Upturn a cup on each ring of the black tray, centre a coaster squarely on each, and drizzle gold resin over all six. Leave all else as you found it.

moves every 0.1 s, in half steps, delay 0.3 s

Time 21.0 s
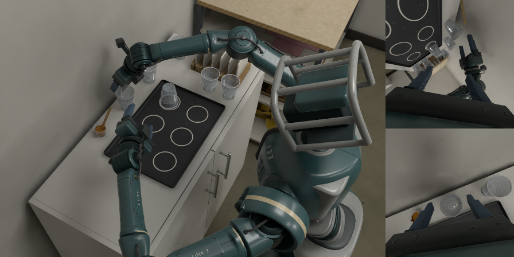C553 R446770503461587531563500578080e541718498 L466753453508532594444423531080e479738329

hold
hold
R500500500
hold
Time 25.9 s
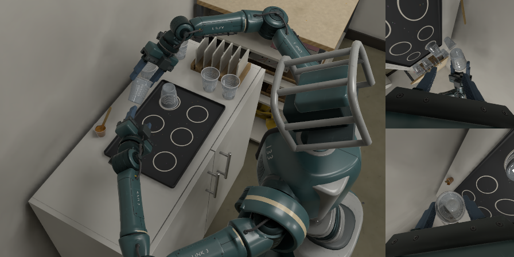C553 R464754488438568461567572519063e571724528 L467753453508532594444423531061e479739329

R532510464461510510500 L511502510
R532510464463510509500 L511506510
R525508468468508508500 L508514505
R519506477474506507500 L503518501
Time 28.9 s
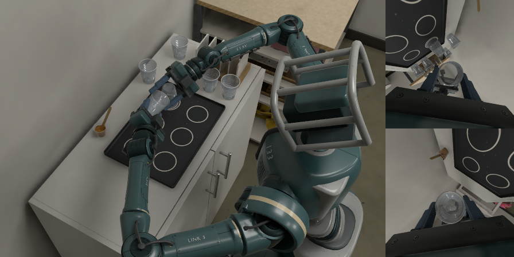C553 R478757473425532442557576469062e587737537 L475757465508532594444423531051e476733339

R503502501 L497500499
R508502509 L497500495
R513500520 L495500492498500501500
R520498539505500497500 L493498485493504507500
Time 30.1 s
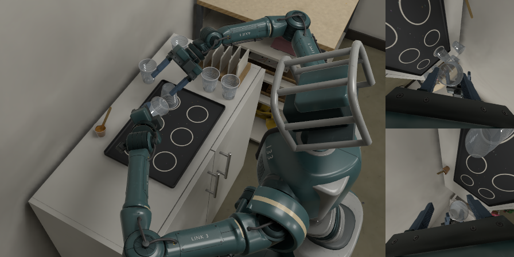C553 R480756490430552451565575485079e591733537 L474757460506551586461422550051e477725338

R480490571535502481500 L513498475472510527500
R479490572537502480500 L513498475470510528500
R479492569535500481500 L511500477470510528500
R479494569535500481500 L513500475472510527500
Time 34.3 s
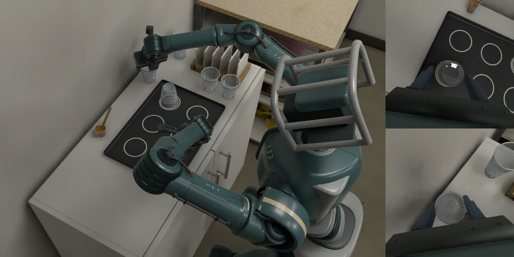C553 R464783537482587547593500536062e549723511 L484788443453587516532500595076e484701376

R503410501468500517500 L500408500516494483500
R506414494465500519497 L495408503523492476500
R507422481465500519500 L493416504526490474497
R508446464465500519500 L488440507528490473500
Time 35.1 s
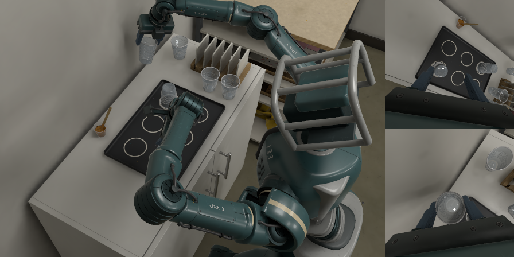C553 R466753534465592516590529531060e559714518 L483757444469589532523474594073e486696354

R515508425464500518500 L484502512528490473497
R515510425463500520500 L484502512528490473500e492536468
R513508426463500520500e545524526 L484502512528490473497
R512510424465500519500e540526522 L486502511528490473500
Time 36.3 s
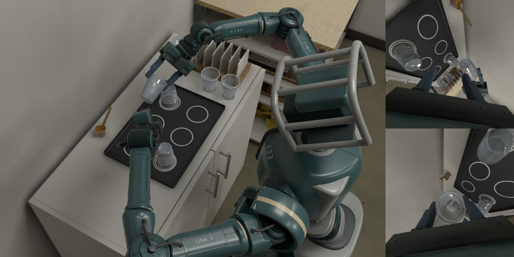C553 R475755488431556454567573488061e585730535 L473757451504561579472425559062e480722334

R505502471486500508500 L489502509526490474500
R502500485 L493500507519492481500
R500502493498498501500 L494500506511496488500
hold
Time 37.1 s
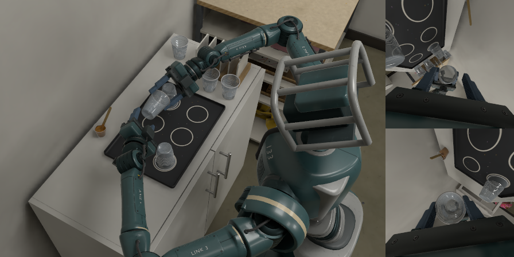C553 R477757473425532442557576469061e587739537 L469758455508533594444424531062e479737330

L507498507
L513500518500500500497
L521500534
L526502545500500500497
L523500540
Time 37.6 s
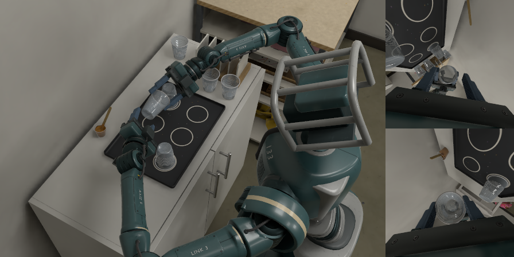C553 R477757473425532442557576469061e587739537 L469757456508532594444423531062e479737330

L514500527
R500500500 L506500510
hold
hold
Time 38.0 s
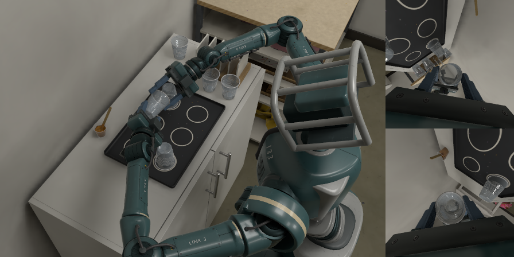C553 R477757473425532442557576469061e587739537 L474757463508532594444423531056e476732337

L500500500500500500497
L500500500500500500496
hold
L500500500500500500497
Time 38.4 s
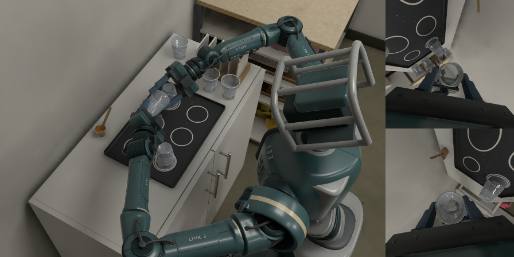C553 R477757473425532442557576469061e587739537 L475757465508532594444423531056e476731339

hold
L500502500500500500497
hold
hold
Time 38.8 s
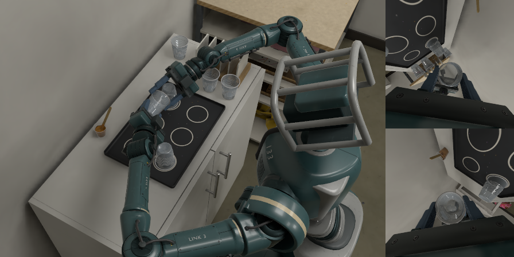C553 R478757473425532442557576469061e587739537 L475757465508532594444423531050e476731339

R500498500500502500519 L502500499500500500496
L502500499500500500509
R500500500498500501500 L500500500
hold
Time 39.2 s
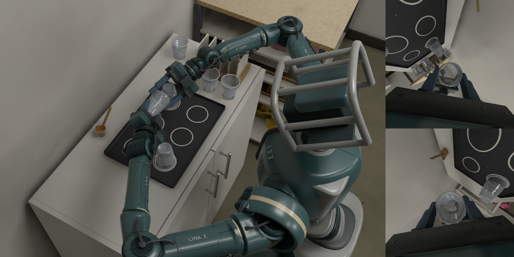C553 R478757473425533442557576469060e587739537 L474757465508532595444423530049e476731339

R501500502
R505500508 L498500497
R513500520502500499500 L495500492498500501500
R521500538505500497500 L492498486490502506500
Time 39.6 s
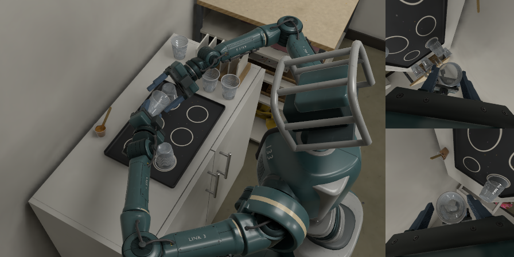C553 R477757473425532442556577469080e587739537 L475757465508532595444423531049e476731339

R532496551510500494500 L489498483482504513500
R536494555521500489500 L487498487477506519500
R539492551532500483500 L486498490472506522500
R543492554537500480500 L483496492468506524500
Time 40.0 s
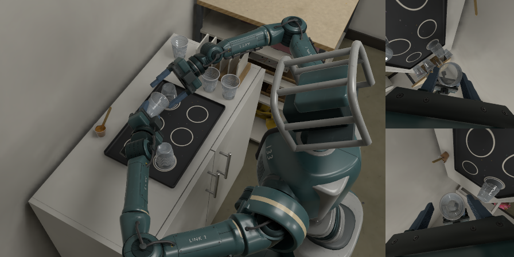C553 R481757479425534443557576471080e591740537 L473757463508536593446423535049e476730338

R548492558534500479500 L482496494469506526500
R551492563534500479500 L482498494469506526500
R551492563535500481500 L481498493467508527500
R552490562537500480500e526470496 L481498493468508524500e509454534
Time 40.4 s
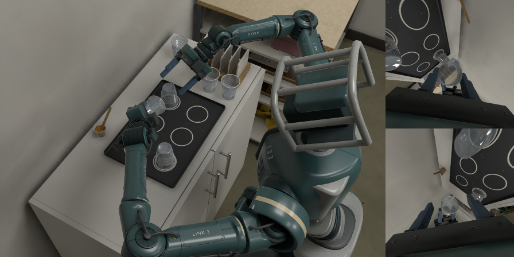C553 R489755490430555453566574488080e598733538 L470757461504555583461424552049e477721340

R551490560537500480500 L480498494468506524500
R550492558535500481500 L481498493469506526500
R550494558534500479500 L481498493469506526500
R551492560536500478500 L482498494468506524500
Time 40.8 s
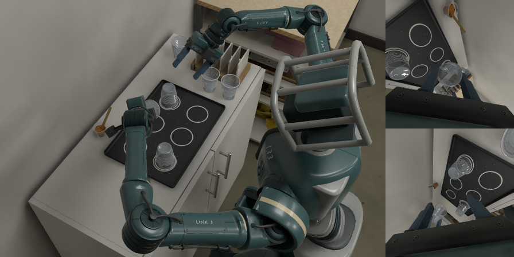C553 R500753503440574470576564505080e604728538 L466756459497573568478433571049e479712347

R550492558537500480500 L482498494468506524500
R550494558537500480500 L482498494469508526500
R548496555535500481500 L482502494469508526500
R544500548535500481500 L483510496471506525500
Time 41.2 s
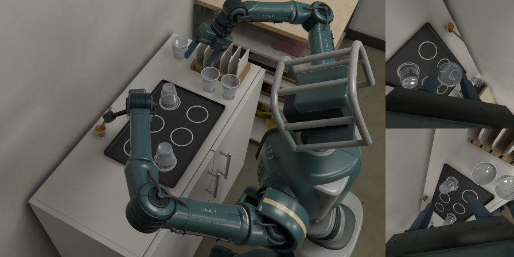C553 R511752515452587491585549520080e608724537 L462756458485585550493448585049e481704355

R537512541534500479500e502484496 L488524496468506524500
R523534526536500478500 L493546497468506524500
R509556511537500480500 L497566499469506526500
R500572500535500481500 L499578503471508525500
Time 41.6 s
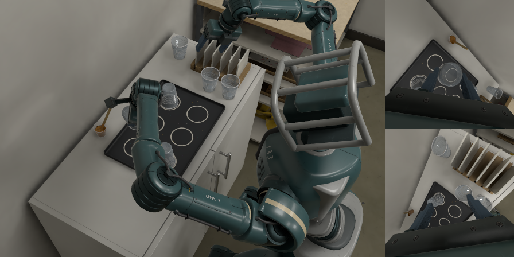C553 R521752527464592515590530531080e610722537 L459757457471590532505468595049e484699364

R497576495533500482500 L502578503472508522500
R497562495525500487500 L501562502479504515500e510508555
R498544497515500493500 L500542500491502508500
R501524497 L500522500498500504500
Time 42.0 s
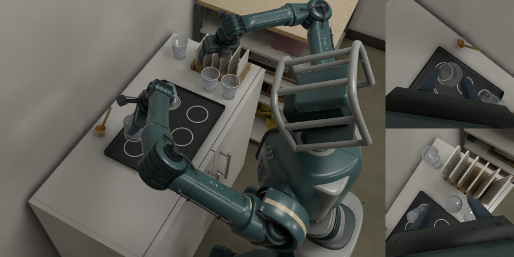C553 R522764529478590538593508536080e605721536 L458771457455588514514492599049e487698377

R501510497
R500502500
hold
hold
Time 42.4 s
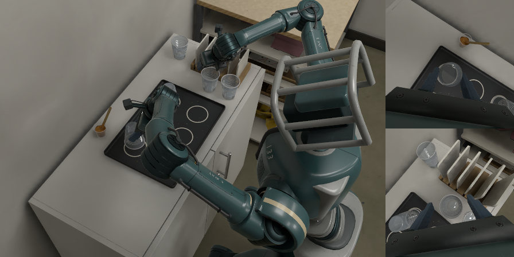C553 R522772528482586547593500536080e599722536 L458779457450586508516500599049e488699384

R500508500 L500504500
R500520500500500500497 L500510500
R500540500 L499524503
R498552501 L499534503
R498544501500500500497 L498538504e486528508
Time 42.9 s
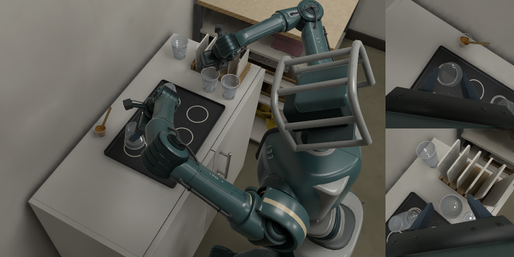C553 R522773528482587547593501536080e599722536 L458779457450586508515500599049e488700385

R500528500 L498534501e482532502
R499512498500500500497 L498520501e487522498
Le494510499
R500500500500500500497
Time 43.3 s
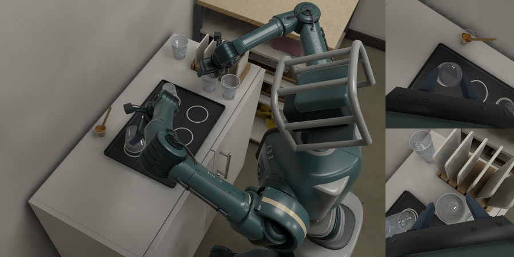C553 R522782528482587547593500536074e598725537 L458785457450586508515500599049e486703386

L500504500
hold
R500500500500500500497 L500504500499500498527
hold
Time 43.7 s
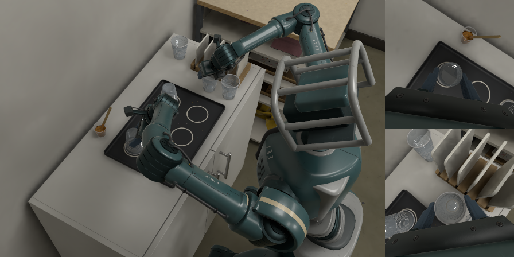C553 R522783528482587547593500536068e598726537 L458787457450586508515500599049e485706386

R500500500500500500497
hold
hold
hold
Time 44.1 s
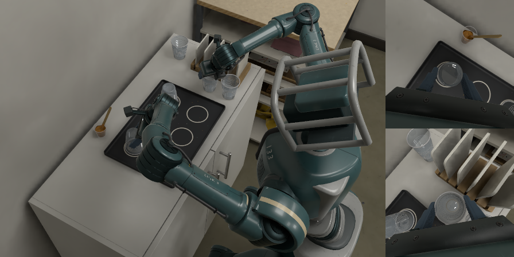C553 R522783528482587547593500536065e598726537 L458788457451587507515500599059e485706386

R500498500 L500496500
R500490500 L500488500
R500476500500500500497e503486498 L500476500
R499450503495500503496e514478496 L500450500
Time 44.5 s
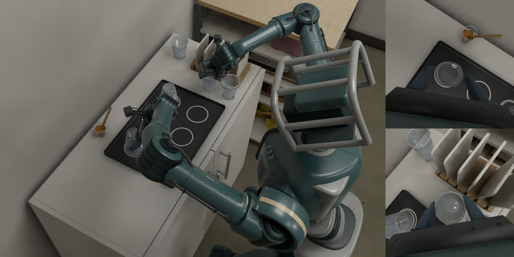C553 R522783528482587547593500536062e598726537 L458788457451587507515500599076e485706386

R501426502487500506509 L500424500502500499500
R502412503477500512497 L500408500510498494500
R501410502470500516496 L502406499519496486500
R495412496465500519509 L502412499527494479500
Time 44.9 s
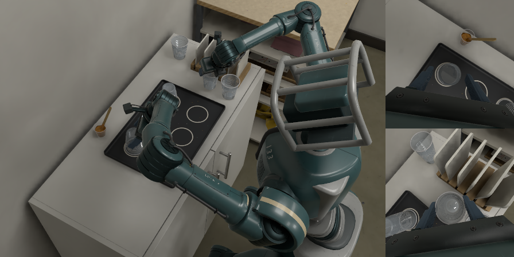C553 R522778528481587546593501536061e599723537 L458782457451587507515500599076e485704385

R486420485465500519500 L503420498529494475497
R474444469465500519497 L505446497531494474500
R463472455465500519500 L508472497532494476500e487510445
R455492446463500520500 L511492498531492474497
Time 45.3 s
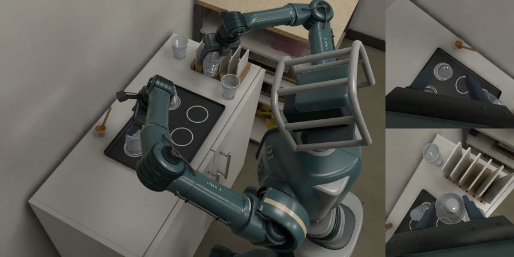C553 R522759528472592528592518534060e608722537 L458763457458589517512487598076e486699375

R450502442465500519509 L511498498531492474500
R448508438463500520500e489508502 L510504496531494474497
R447508437466500521497 L510504496532494476500
R449508437466500521509 L511502498532494476497
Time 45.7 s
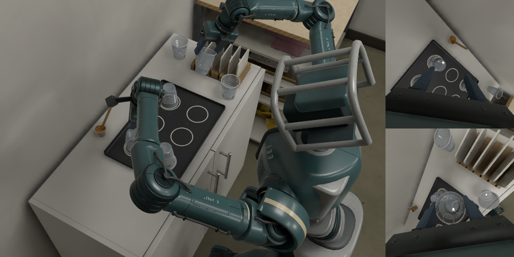C553 R515751520459591504588539526060e608722537 L460755457474590536503464593070e483701363

R448510436463500520500 L512502497531492474500
R448510436463500520500 L511502498531492474497
R448508436465500519500 L511502498530494477500
R447508434465500519500 L512502497532494476500
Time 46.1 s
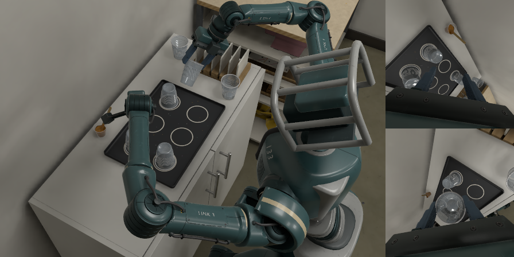C553 R504753506446582481581557514060e604724537 L462756456487583555490444582064e480708352

R447510434466500521500 L511502498531494474500
R447510434464500522500 L511502498531494474500
R448510436463500520500e463524497 L512502500532494476500
R452508438465500519500e466530498 L513504499532492476500
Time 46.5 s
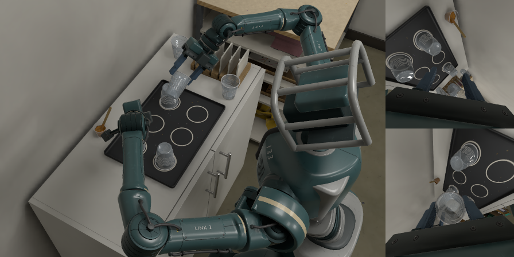C553 R493754493436566462572569497060e599729538 L464756456498569572474430567061e478717342

R457508446469500519500e465540496 L511504498529494475500
R469506461476500515500e475532497 L511502498529494475500
R480504475486500508500e482518497 L509502499528494478500
R492500486495500503500 L507502500519496486500
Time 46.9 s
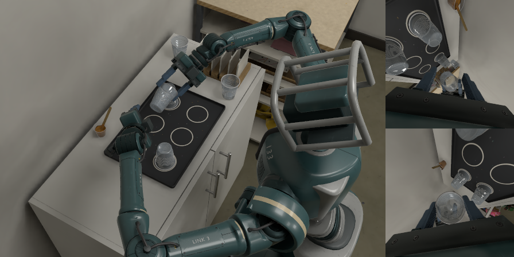C553 R482756479428544447562575478060e592735537 L467757455505551586458423548061e478727335

L503502501
R500500500 L503500501503500498500
R500500500500500500500
L500500500500500500500
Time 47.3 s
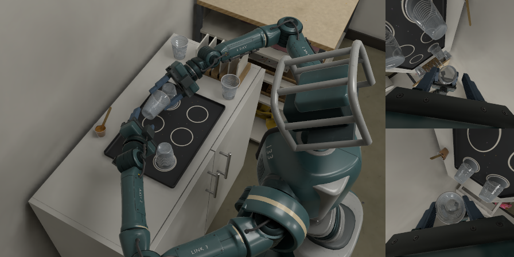C553 R478757473425532442556577469060e587740537 L469758455508533594444423532061e479736330

hold
L500500500
hold
hold
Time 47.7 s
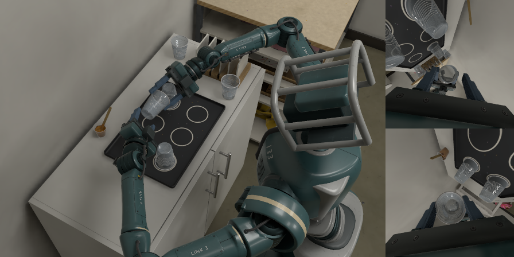C553 R477757473425532443556577469060e587739537 L469757455508532595444423530061e479737330

hold
L504500507
L511500517500500500497
L521500534
L528500546
L524500539500500500497
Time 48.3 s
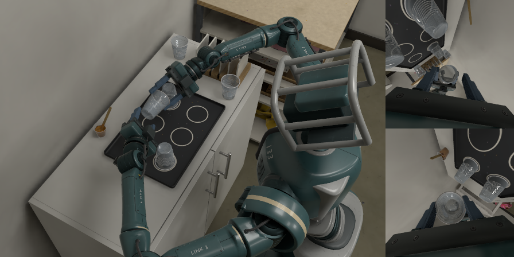C553 R477757473425532443556577469060e587739537 L470757456508532594444423531061e479737330

L514500527
L505500511
L502500503
hold
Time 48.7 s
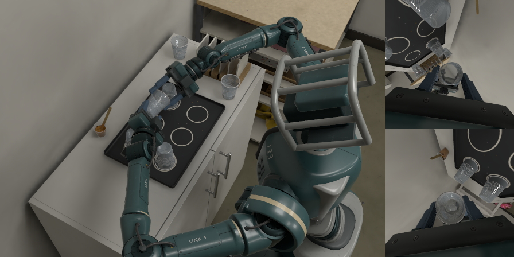C553 R478757473425532443556577469060e587739537 L474757464508532594444423531055e476732337

L500500500500500500497
L500500500500500500496
hold
L500500500500500500497
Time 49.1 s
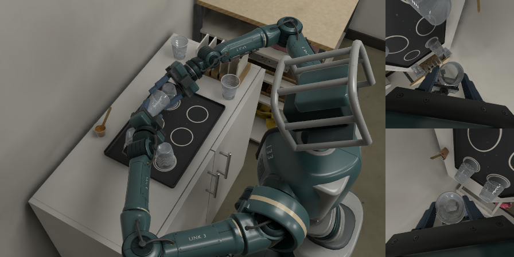C553 R478757473425532443556577469060e587739537 L475757465508532595444423531053e476730339

hold
hold
R500500500500500500520
hold
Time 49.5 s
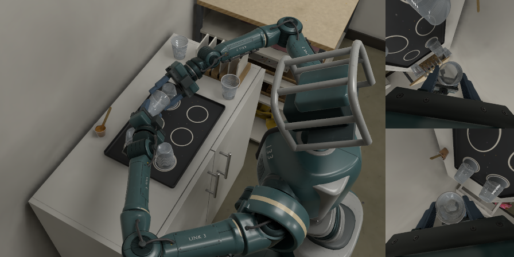C553 R478757473425532442557577469060e587740537 L475757465508532595444423530050e476730339

R500500500
L500500500
R501500502
R505500508 L498500497
R513500520 L495500492498500501500
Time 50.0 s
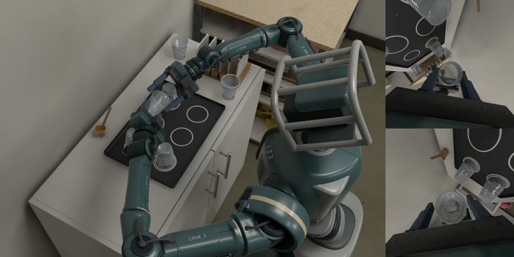C553 R478757473425532442557577469080e587739537 L475757465508532595444423530050e476730339

R523500537503500498500 L493498485493504507500
R533498550510500494500 L495498484486508516500
R541494550523500488500 L501498490480510524500
R549490545532500483500 L511498498476512526500
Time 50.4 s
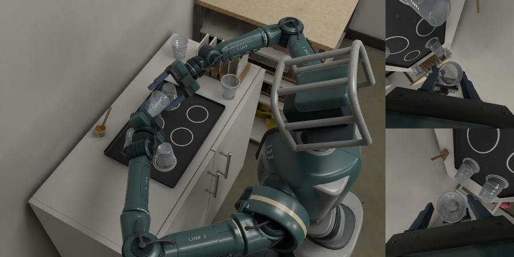C553 R479757475425533443557577469080e589740537 L474758464508532594444423531050e476731338

R562490546535500481500 L521496503475512527500
R571492550535500481500 L528498506474514530500
R574492551535500481500 L529498508474514530500
R574492551536500478500 L528500506474512530500
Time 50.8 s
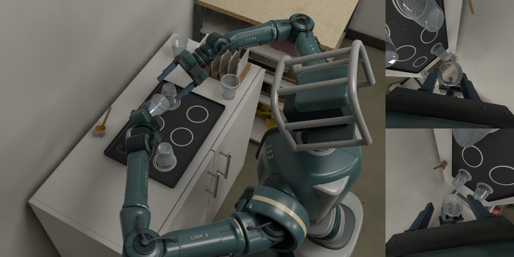C553 R487756485428546448562576480080e597736538 L474757462509545589458421544050e477725339

R574490551536500478500 L528498506474512530500e516440542
R573490549535500481500 L528498506475512527500e517444543
R574492548535500481500 L529498508475514527500
R574492548536500478500 L530498507473514529500
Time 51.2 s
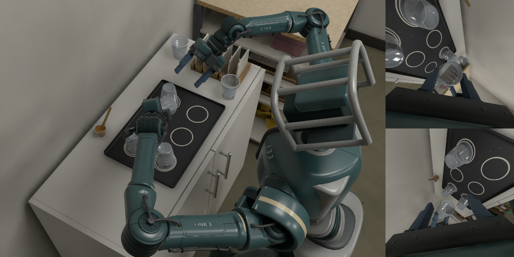C553 R502754495436568463573569499080e608731538 L480757463505563578480424562050e479713346

R573494546536500478500 L530498507474514530500
R572492547537498480500 L529498508476512529500
R573492546535498481500 L528500506476512529500
R571494546534500479500 L530500507475512527500
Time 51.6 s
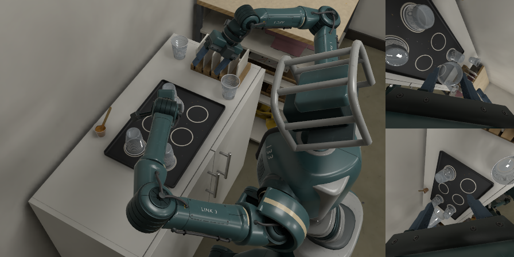C553 R516753504445581481581558513080e616728537 L485756465499575566499434575050e482702356

R562502539536500478500 L530500507475514527500
R552514531537500480500e508490495 L526506508476514529500
R532536518537500480500e496492500 L520524506474514530500
R516558507537500480500e474494504 L515542505474512530500
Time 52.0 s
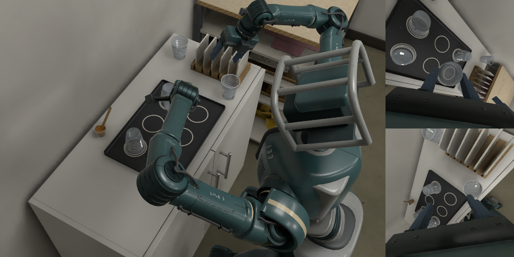C553 R533751516459591506588538527080e621728536 L492756466485585550521453586050e488693367

R501574497534500479500 L507564503475512527500
R497574495533500482500 L503580501475512527500e531500573
R497562495525500487500 L503580501478512525500e530504571
R498544497512500493500 L501566502484510519500
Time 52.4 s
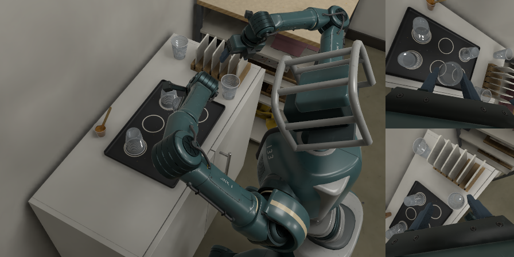C553 R541758520473591531592516535080e620727536 L497760468471589536538476589050e495688379

R501522497503500498500 L501542502490506511500
R500510500 L500522500
R500502500500500500500
hold
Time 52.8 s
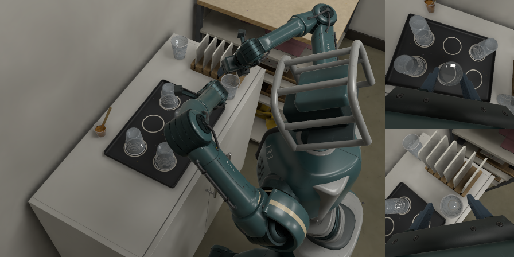C553 R540771519482587546593501536080e611727537 L497776468458587525548498588050e501689393

L500500500
hold
hold
R500508500 L500504500
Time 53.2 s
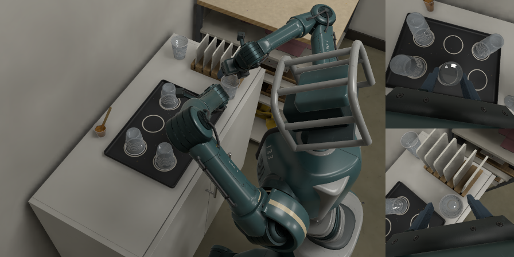C553 R540772519482587547593500536080e611727538 L497779468456587524549500587050e501690395

R498520501500500500497 L501510502
R498538501 L501522502
R498550501500500500497 L501532502
R500544500 L501534502
R500528500500500500497 L501528502
